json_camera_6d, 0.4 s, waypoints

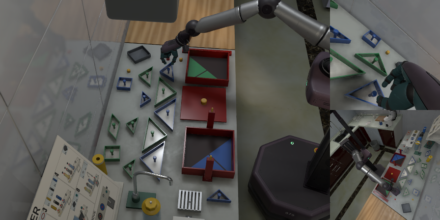R 18 -239 1889, 0 65 76, -99 -7 7, 10, tips 15 29 125, 15 64 125, 6 44 75, -10 40 66, -22 39 59. Base. Camera 1363, 0 -65 -76
{"arm": {"position": [0.018, -0.239, 1.889], "rotation": [-0.100, 0.759, -0.643, -0.995, -0.074, 0.068], "gripper": 0.010, "thumb": [0.015, 0.029, 0.125], "index": [0.015, 0.064, 0.125], "middle": [0.006, 0.044, 0.075], "ring": [-0.010, 0.040, 0.066], "little": [-0.022, 0.039, 0.059]}, "base": [0.000, 0.000, 0.000]}

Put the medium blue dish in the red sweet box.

{"arm": {"position": [0.018, -0.231, 1.896], "rotation": [-0.100, 0.759, -0.643, -0.995, -0.074, 0.068], "gripper": 0.010, "thumb": [0.015, 0.029, 0.125], "index": [0.015, 0.065, 0.126], "middle": [0.006, 0.043, 0.075], "ring": [-0.010, 0.040, 0.066], "little": [-0.021, 0.040, 0.059]}, "base": [0.000, 0.000, 0.000]}
